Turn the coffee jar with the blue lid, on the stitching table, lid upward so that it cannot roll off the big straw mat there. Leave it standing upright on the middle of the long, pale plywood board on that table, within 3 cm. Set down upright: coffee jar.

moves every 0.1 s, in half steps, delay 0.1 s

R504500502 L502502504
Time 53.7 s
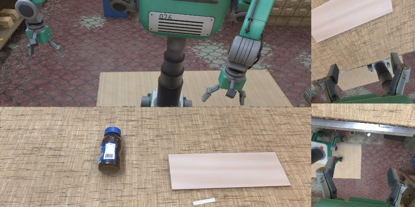C547 R388643451500600500400500509116e448529467 L566638387500600500400500509116e594531451

B500505505
B499518516
B498535530
R516492502 B496547541
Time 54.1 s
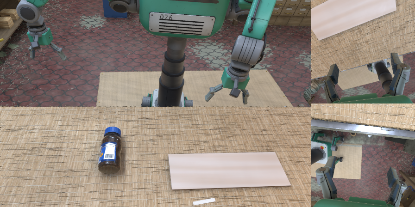C547 R395645445502600500400502504116e458528464 L575637388502600500400502504116e604531454

L526504502 B496551544
B497545540
B498531528
B499512514
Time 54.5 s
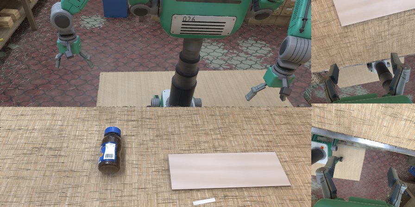C547 R429641430498600500400498493116e483528455 L615638393498600500400498493116e630531462

hold
hold
hold
hold
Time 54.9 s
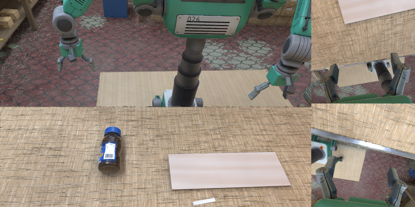C547 R423644430501600500400501493116e479529454 L609637394501600500400501493116e627531462

hold
hold
hold
hold
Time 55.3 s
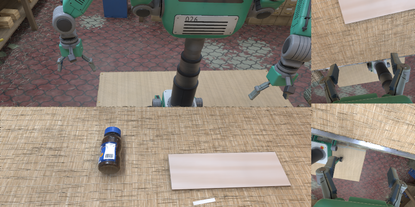C547 R426643430500600500400500493116e483528455 L612638394500600500400500493116e630531462

hold
R500504500 L497500503 B500500500
R512502487498500499500
R527500468494500500500
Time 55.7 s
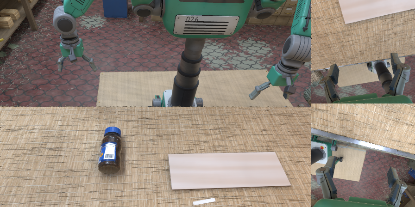C547 R427643428501600500400501493116e483529454 L612638394500600500400500493116e629531462

R541498447492500500500
R549500432490500499500
R556504422486500498500e535524468
R562506413484502500500e536526466
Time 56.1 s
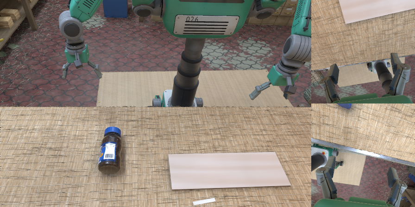C547 R436643415501600493400500493116e488530453 L612638394500600500400500493116e630531462

R565510410484502500500e532530465
R566512408484500498500e528532464
R563516409484500498500
R561518409484500498500
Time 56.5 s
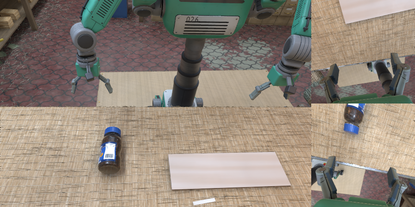C547 R449646395501598483400500493116e495533449 L612638394500600500400500493116e629531462

R559524410484500498500
R556530411484500500500
R550538420485502500500e514558448
R541542430486502498500e510560447
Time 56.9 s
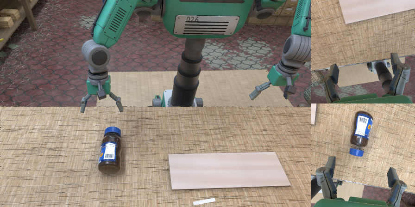C547 R460652377501596473400500494116e497539443 L612638394500600500400500493116e629531462

R529544446488500499500e498556452
R518540461490500499500e490550458
R510534478492500500500e488544466 L501502504
R503526488
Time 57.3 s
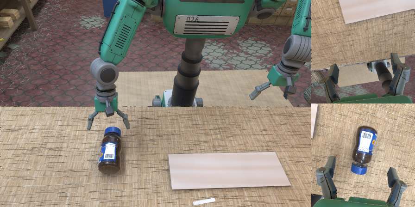C547 R465660367502595467400500494116e495546437 L612638394500600500400500493116e629531462

R501516496496500499500
hold
hold
hold
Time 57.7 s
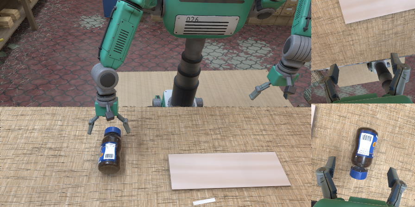C547 R465662366502594466400500494116e493547436 L612638394500600500400500493116e629531462

hold
hold
R503500505
R502502507
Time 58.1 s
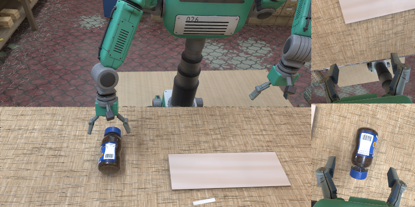C547 R465662366502594466400500494116e493546436 L612638394500600500400500493116e629531462

hold
hold
hold
R501508490
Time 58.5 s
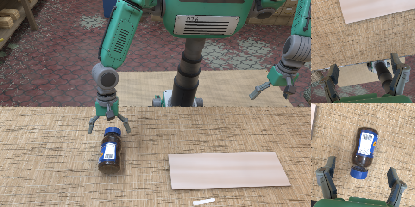C547 R465662367502594466400500494116e493546436 L612638394500600500400500493116e629531462

R502518476499502502500
R503534466
R503544464500502500500
R500552467498504499500
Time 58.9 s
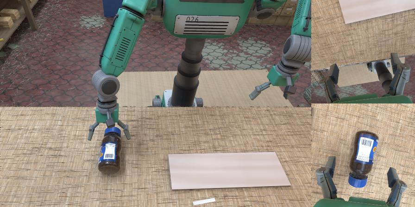C547 R465668360502594467400500495116e494554431 L612638394500600500400500493116e629531462

R501556473
R501552480
R502546486e511572468
R500534492e513562474
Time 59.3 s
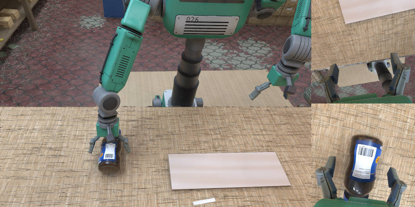C547 R465680354501594466400500496116e493564426 L612638394500600500400500493116e629531462

R502524494e509552480
R501514498e506542483
R500510500e508538486
Re509534488
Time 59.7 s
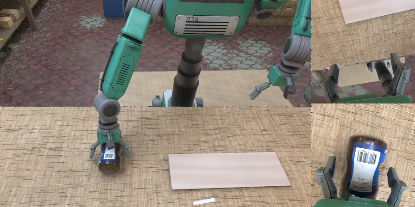C547 R465683353501594466400500496116e493568424 L612638394500600500400500493116e629530462

hold
hold
R499498504500500500460
R499500504500500500460
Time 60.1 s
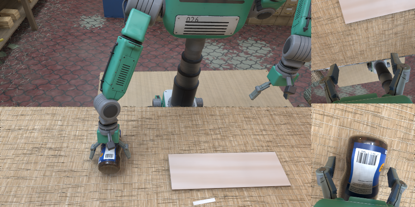C547 R465683353501594466400500496116e493568424 L612638394500600500400500493116e629531462

R501500504500500500460
hold
hold
R499500504499500502460
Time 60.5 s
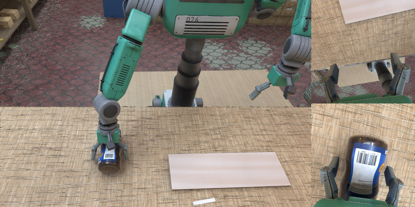C547 R465683353501594466400500496081e493568424 L612638394500600500400500493116e629531462

R499500504499500502460
R499500504500500500460
R501500504498500499460
R501500504498500499490
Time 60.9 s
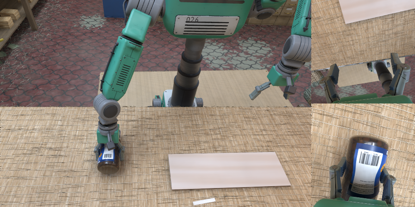C547 R465683353501594466400500496075e493568424 L612638394500600500400500493116e629531462

R501498504500500500490
R501492504500502500490
R501482504
R501462504
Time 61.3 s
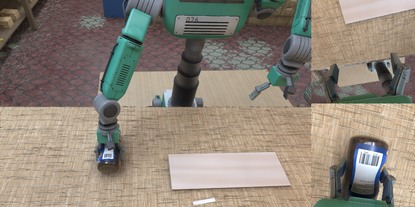C547 R465682353501594466400500497075e493567425 L612638394500600500400500493116e629531462

R501446504
R501440504
R501442504
R499456504
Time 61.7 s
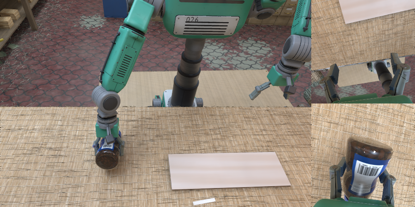C547 R465672353501594466400500497075e496560428 L612638394500600500400500493116e629531462

R501472504
R501486504
hold
hold
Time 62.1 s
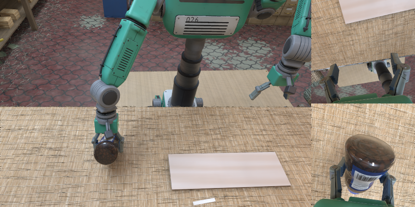C547 R465668353501594466400500497075e497559429 L612638394500600500400500493116e629531462

hold
R501504496
R502512486
R502524476
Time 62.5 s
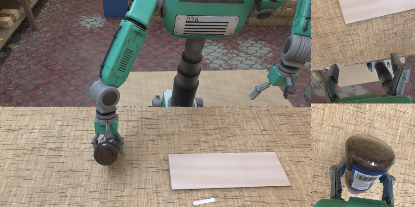C547 R465669351501594466400500497075e497561428 L612638394500600500400500493116e629531462

R503534472
R503540474
R501540480
R500536485
